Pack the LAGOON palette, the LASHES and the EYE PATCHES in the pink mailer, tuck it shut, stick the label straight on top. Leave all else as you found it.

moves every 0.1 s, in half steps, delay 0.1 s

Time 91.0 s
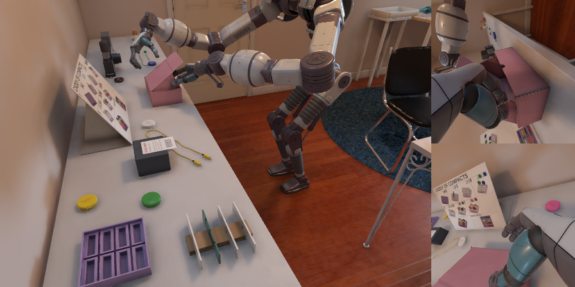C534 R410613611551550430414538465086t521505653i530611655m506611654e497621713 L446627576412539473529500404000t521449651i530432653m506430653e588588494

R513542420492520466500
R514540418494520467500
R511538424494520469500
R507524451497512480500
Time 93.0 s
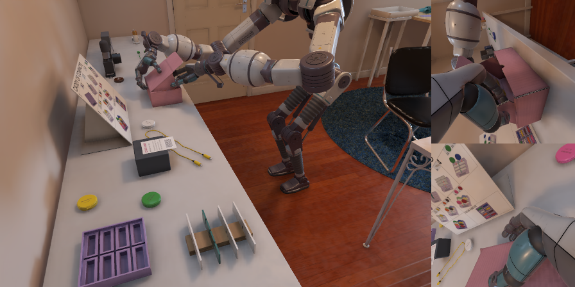C534 R417628592551532420424560476087t522504653i530611655m506612655e503630702 L447626577412540473529500404017t521460652i530422654m505423654e589588494

L563476522504496500500t500497501i500503501m500505500
L571480533509494500500i500504500
L580488550517490503500t500496500i500506500m500505500
Rm500500499 L583494561523484504500t500496500i500506500m500505500e539568513
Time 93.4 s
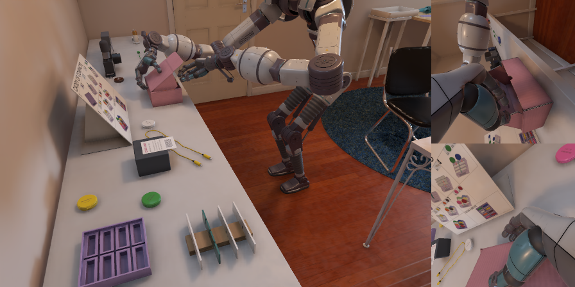C534 R417627592551532420424560476087t522504653i530611655m506612655e503630702 L460622582413541472532504405010t521457653i530425655m505427654e595590493

R503502499499500506500t498500500 L573500562529480505500t500496500i500505500m500505500
R506504501498498512500 L555502554531480506500t500496500i500506500m500505500
R508506502497498517500 L529508542532480504500t500496500i500506500m500504500
R508508502498498520500 L506508533534480505500t500496500
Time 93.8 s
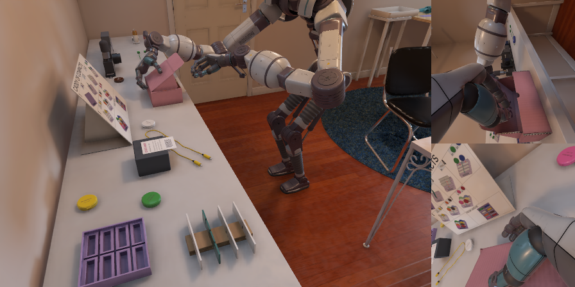C534 R418628592549534420420554474087t522504653i530611655m506612654e505632703 L474622595416545470546528415000t522452653i530434655m505434654e602609499

R507508499498498520500 L495510529533478507500t500497499i500503499
R507508499499498518500t497500500 L496512528531478506500t501488496i499509496m501504498
R509508500497498517500 L498512529531478506500t501485495i499510496m501505498e503582559
R511510501496498519500t496500500 L496512528534478505500t501494498i499505498m500502499e504580562
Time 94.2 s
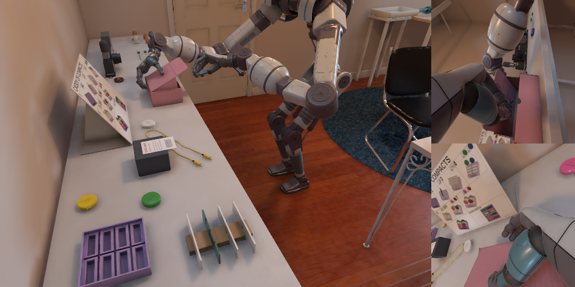C534 R419629592545539420414543472087t522504653i530611655m506612654e507635705 L473625600419550469556548432000t521448653i530436655m506438653e603626510

R511510501496500519500t496500500 L496510528534480505500t501499500i500502500m500499501
R511510501498500520500 L495510525531480506500i500502499
R511508501498500520500 L495508520531478506500t500499499
R511508501496498519500 L496506519531478506500
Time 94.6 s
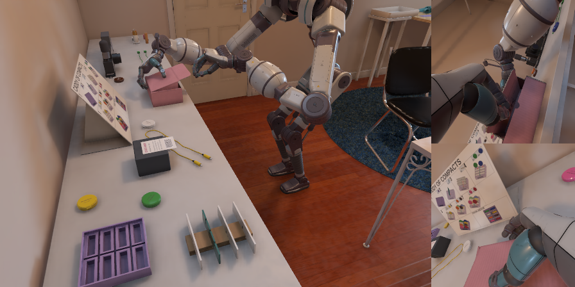C534 R421630592540543419409531472086t522505654i530611655m506612654e511639708 L473626605422555470562564455000t521450653i530435655m506437654e604642524

R511510501495498520500 L496504516532478504500e507562573
R509510500496500519500t496499499 L495502513532478504500e505556572
R506508501499500511500 L492500509531478506500e506552575
Rt496498499 L492500509531478506500e507550577
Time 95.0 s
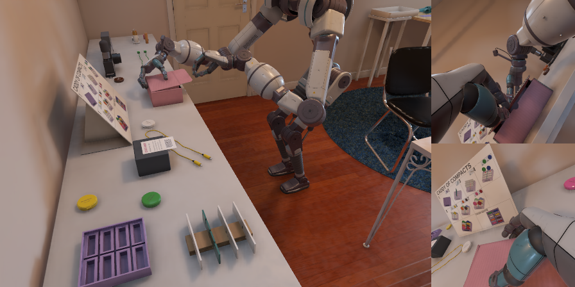C534 R422632593535545418406520470086t521505653i530611655m506612654e515642710 L472627608425559472565574481000t521450652i530435654m506437654e605654539

Rm500499501 L492500507532478504500e504546578
R503504499499500502500 L493500508532480504500e504542578
L493498508534480505500e503538580
L493498508531480506500e501534576
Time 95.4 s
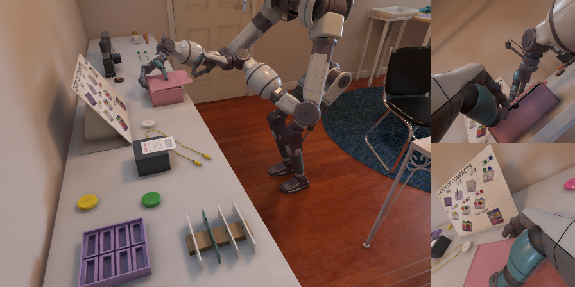C534 R422632593535545418406519470087t521504653i530611655m506612655e515643710 L470627609426563476563577509000t521450652i530435654m506437654e606663555

R500502500 L495500504519486504500
Rt498499500m500498500
hold
Rm500498499
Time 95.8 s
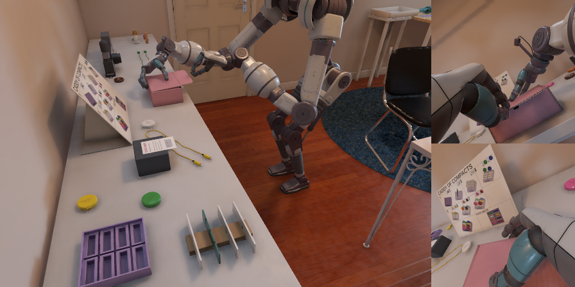C534 R422632593535545418406519470087t520504653i530611655m506612655e515643710 L470627610427564477561577520000t521450652i530435654m506437654e606665561

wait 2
Rt499500500
L499502502
hold
Rt499501500
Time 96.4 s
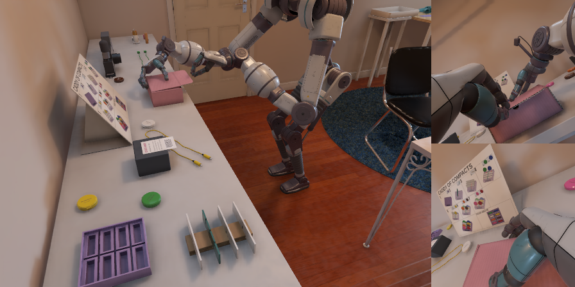C534 R422632593535545418406519470087t521503653i530611655m506611654e515643710 L470627610427564477561577520000t521450652i530435654m506437654e606665561

Lt501497500
Li500503500
L496502500
R504500500500498500500 L486508504i500503499
Rt499502501m499499501 L477510503500498500500
L471508498
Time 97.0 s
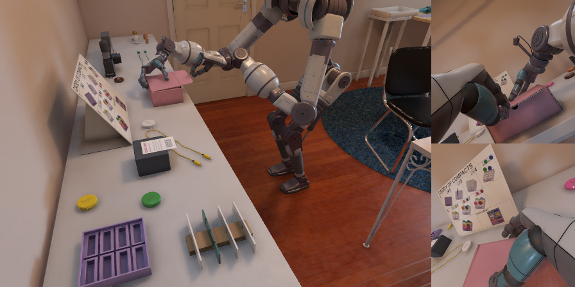C534 R423632593536545418407519469087t521504653i530611655m506612654e515643710 L468628610427564477561577520000t521450653i530436655m506437654e604666563

R500502500 L476512493499500502500
Rt500499500m500499500 L487526495499500506500
Rt500503500i500497500m500496499 L493540496497500510500e526502494
R503502499t501510500i500492500m500492499 L490540497496500516500i500503499m500498502
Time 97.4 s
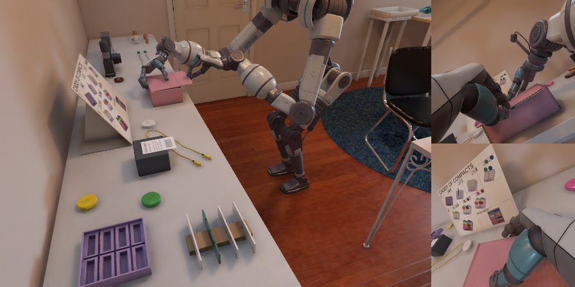C534 R423632593536545418407518469088t521505654i530611655m506616655e515643710 L464632610426562476559578520000t521450653i530435655m506440652e606666563

Rt501518499i500488500m500489499 L487540495495500518500
Rt501514499 L487542495495502518500i500502499m499496502
Rt500489499i500506500m500495500 L487536495494502519500
R503500499501500494500i499510500 L487526495493500521500
